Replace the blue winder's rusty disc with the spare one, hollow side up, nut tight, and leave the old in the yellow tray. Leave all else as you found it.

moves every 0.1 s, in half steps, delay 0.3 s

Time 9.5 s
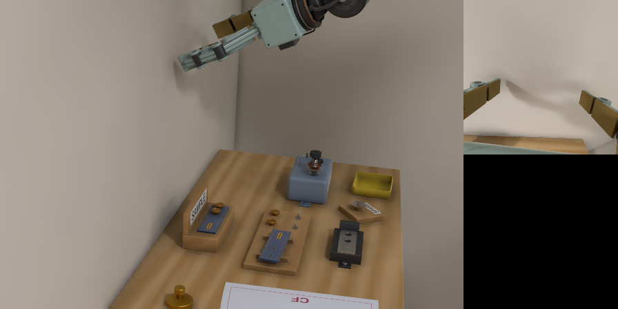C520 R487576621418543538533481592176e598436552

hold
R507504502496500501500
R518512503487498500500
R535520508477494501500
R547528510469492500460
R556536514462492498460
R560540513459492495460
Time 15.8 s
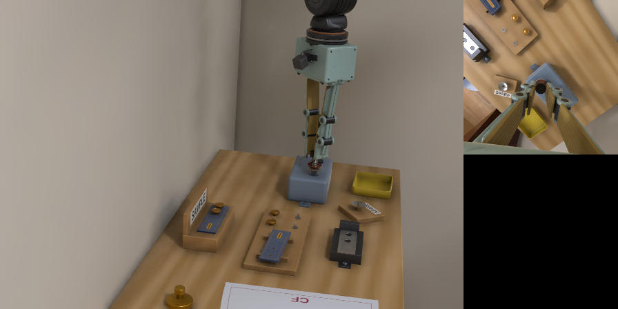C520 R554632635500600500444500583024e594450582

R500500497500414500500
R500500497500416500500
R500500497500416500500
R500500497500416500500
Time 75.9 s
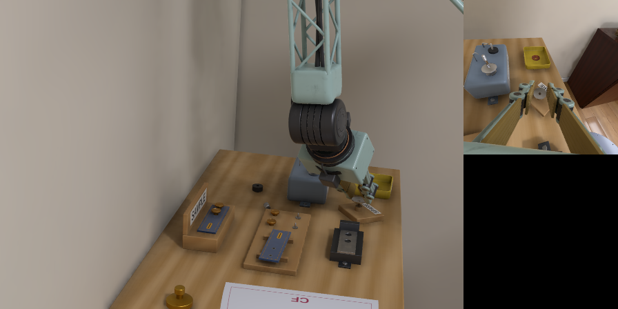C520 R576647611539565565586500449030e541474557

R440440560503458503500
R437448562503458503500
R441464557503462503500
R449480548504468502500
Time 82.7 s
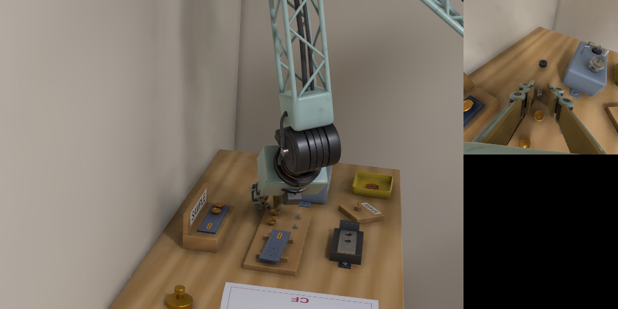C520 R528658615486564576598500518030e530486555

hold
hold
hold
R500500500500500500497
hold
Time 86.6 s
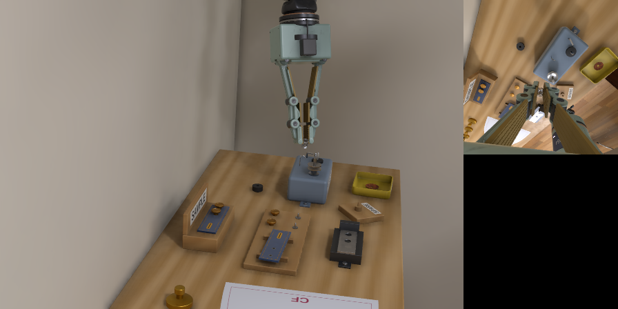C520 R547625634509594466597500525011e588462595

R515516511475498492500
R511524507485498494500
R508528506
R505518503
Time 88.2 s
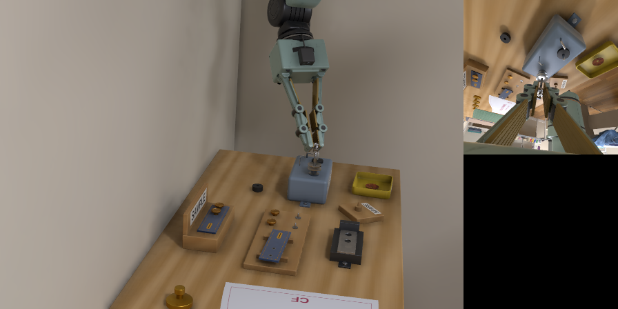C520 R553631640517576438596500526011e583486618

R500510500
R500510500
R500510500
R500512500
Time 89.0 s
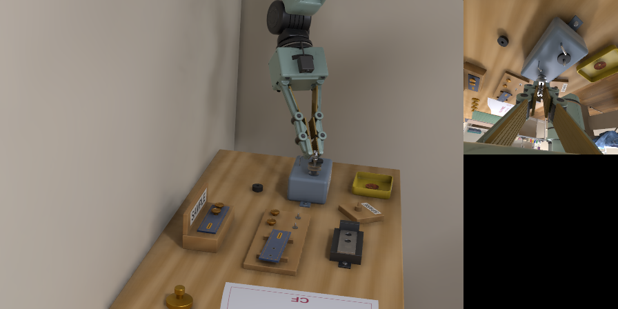C520 R553636640517576438596500526011e582489620

hold
R500500500500500500514
hold
hold
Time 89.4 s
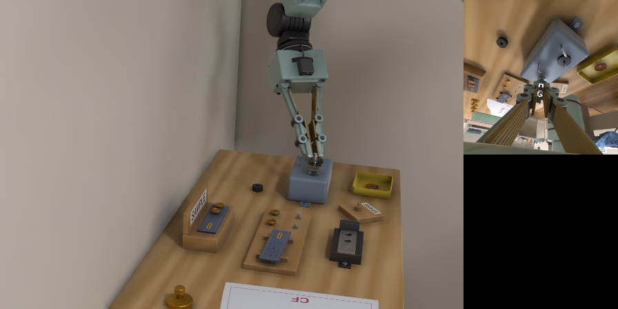C520 R553637640517576438596500526011e582490621

hold
hold
hold
R500482503
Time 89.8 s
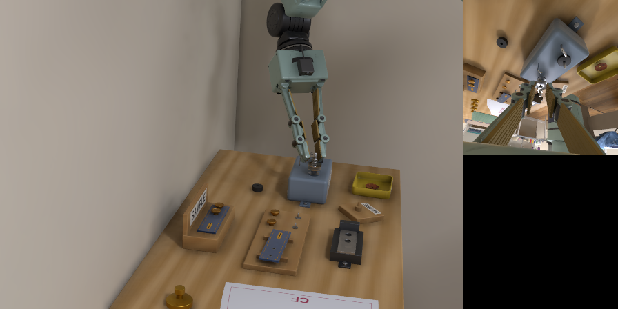C520 R553637640517576438596500526026e582490621

R498462507503502500518
R492448509510504502500
R484448508517506502500
R467464507523508502500
R450486505528510503500
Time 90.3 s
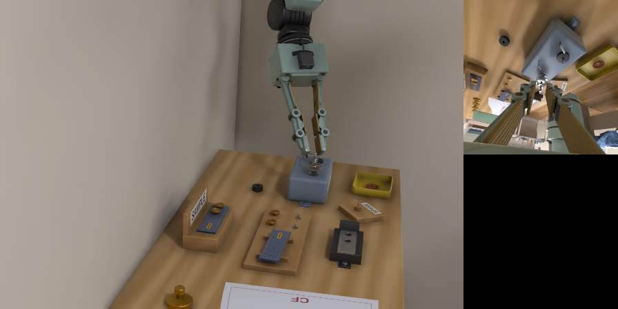C520 R552632641516577439597500525030e583487619

R437512503531512503500
R434530502532512505500
R436544501535514505500
R440550500536514506500
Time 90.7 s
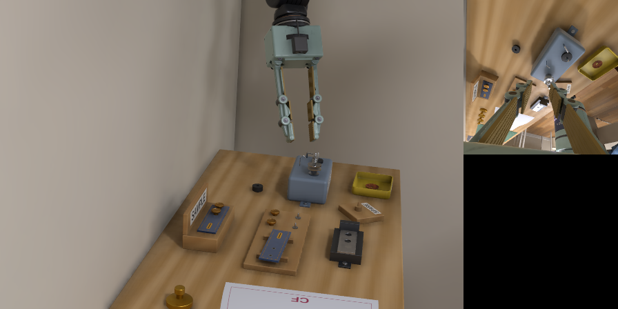C520 R544626642511587452598498519044e584476610

R446554498538514508500
R450558500538512508500
R460560499536512506500
R466560500534512506500
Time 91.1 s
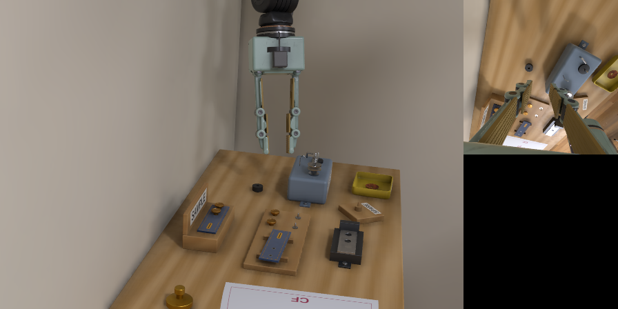C520 R531636642506596473600497509044e579472601

R480550498525508505500
R492538499517504504500
R498520501
R500508500503502500500
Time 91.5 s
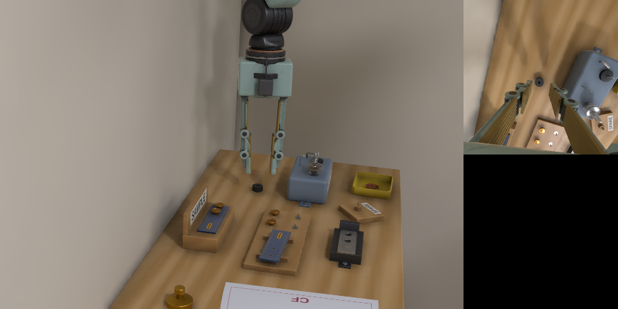C520 R523648642501600495600499500044e572470594

hold
hold
R500512500
R503524500
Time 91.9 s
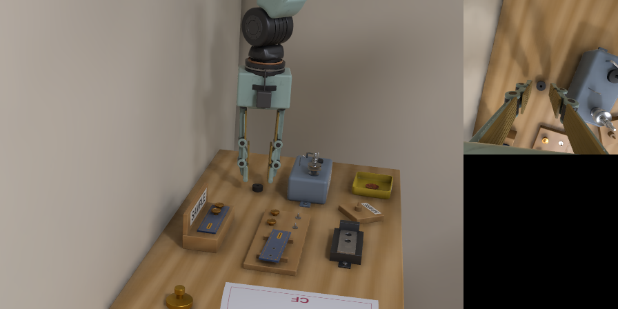C520 R523652642500600500600500498044e570471592

R501530502
R500526500
R500516500
hold
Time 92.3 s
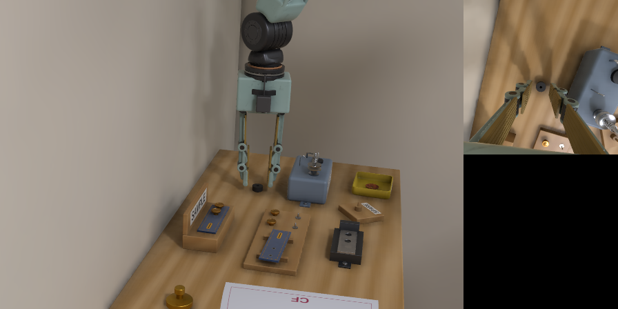C520 R523655642500600500600500498044e569473593

hold
R500498500500500500475
hold
hold
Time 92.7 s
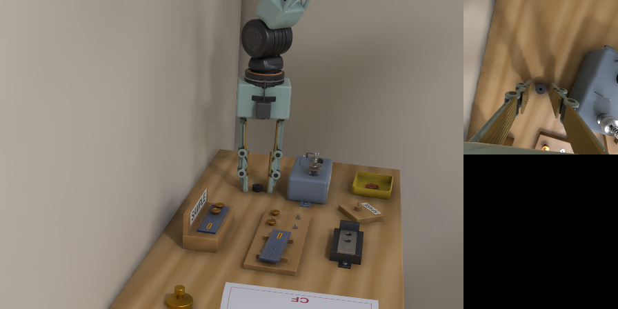C520 R523658642500600500600500498044e568475595

hold
hold
hold
hold
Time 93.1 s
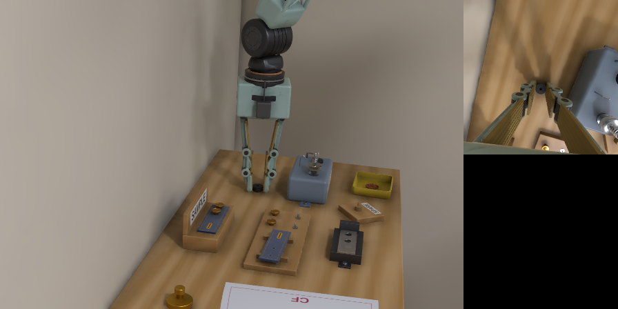C520 R523658642500600500600500498025e568475595

R500500500500500500490
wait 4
R500478500500496500500
R504452499500492500500
R523422494500482500500
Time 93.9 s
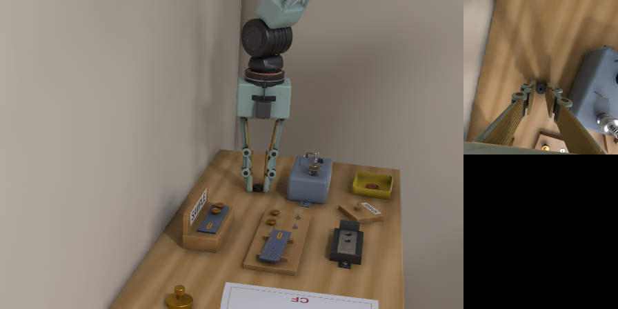C520 R523658642500600500600500498024e568475595

R542410491500474500500
R564408483499470498500
R577416480499468498500
R589428479497468497500
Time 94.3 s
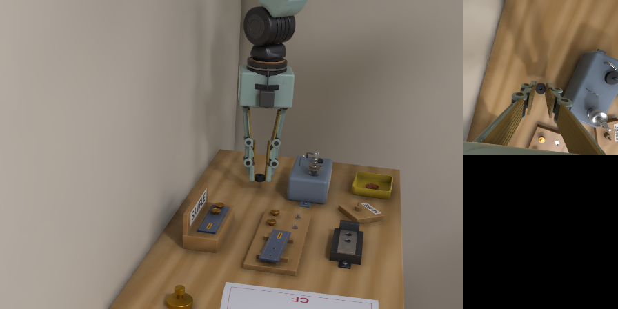C520 R525649642500600501600500505024e572468591

R594438479497468497500
R583462481497474497500
R567486484496480495500
R539510491498488494500
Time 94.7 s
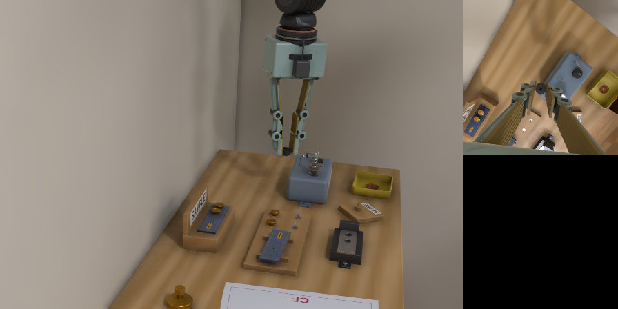C520 R540631638498600501596501527024e588453582

R516520497
R502518499
hold
hold
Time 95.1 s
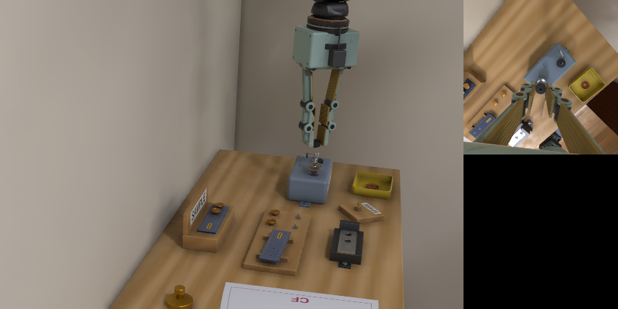C520 R554626635499600500591501542024e597447578

hold
hold
R500502500
hold
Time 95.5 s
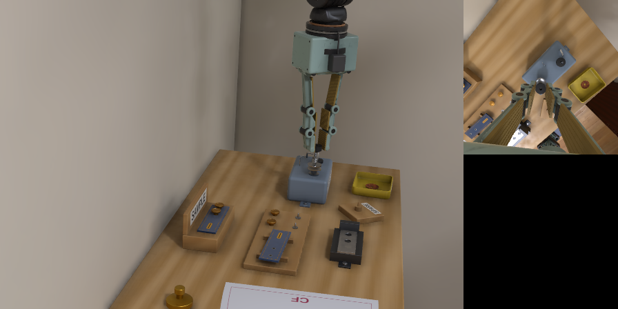C520 R554628635500600500591500542024e596448579

R500506500
R500508500
R500510500
R500508500
R500508500
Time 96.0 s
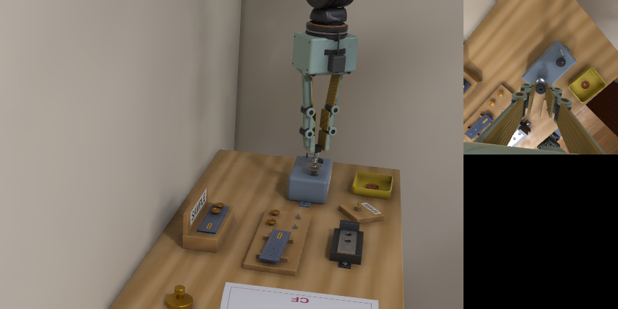C520 R554629635500600500591500542024e596449580

R500508500
R500506500
R500500500
hold
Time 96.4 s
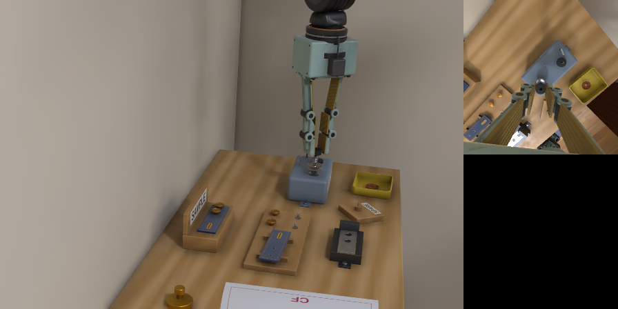C520 R554631635500600500591500542024e595449581

hold
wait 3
R500500500500534500500
R500500500500568500500
R500500500498584501500
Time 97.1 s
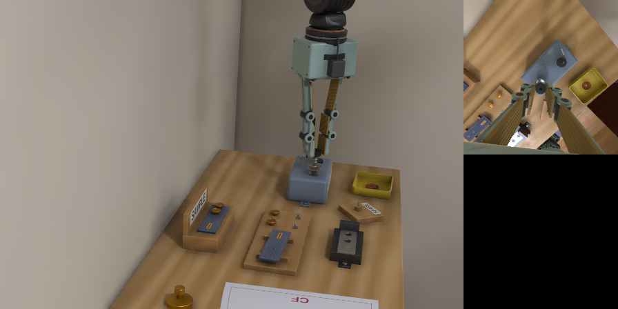C520 R554631635500600500591500542024e595450581

R500500500501584502500
R500500500501584502500
R500500500500584500500
R500500500498584501500
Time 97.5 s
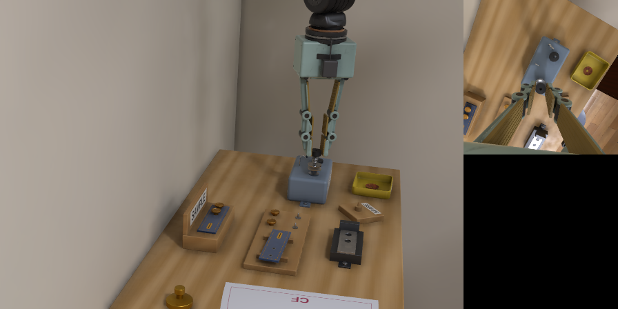C520 R554631635500600500600500504024e595450581

R500500500498584501500
R500500500500584500500
R500500500500586500500
R500500500500586500500
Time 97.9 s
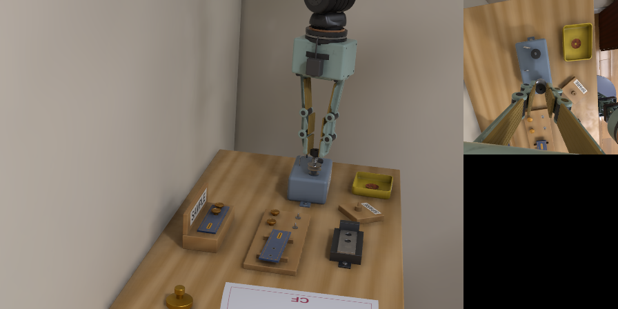C520 R554631635500600500583500445024e595450581

R500500500500584500500
R500500500500584500500
R500500500500584500500
R500500500500584500500
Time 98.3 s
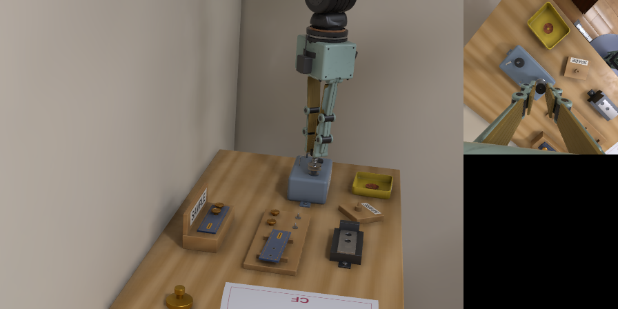C520 R554631635500600500535500406024e595450581

R500500500500584500500
R500500500500586500500
R500500500500584500500
R500500500500584500500
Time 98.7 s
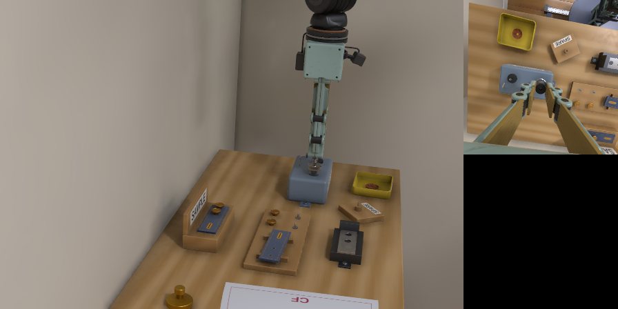C520 R554631635500600500475500403024e595450581

R500500500500584500500
R500500500500586500500
R500500500500586500500
R500500500500584500500
